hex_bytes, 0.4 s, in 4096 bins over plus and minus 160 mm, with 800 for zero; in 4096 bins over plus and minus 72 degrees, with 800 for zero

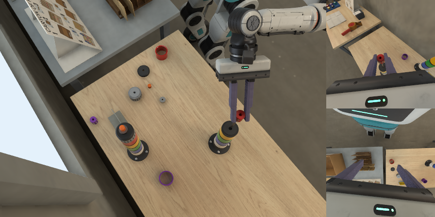R -18 650 840, 0 100 0, 41 0 -91, 128. L 184 748 230, 5 71 -71, -100 0 -7, 26. Base. Camera 1132, -4 94 33, 100 4 0

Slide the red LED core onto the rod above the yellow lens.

8008008008008008000005E7800A1D800800800D3A800800800
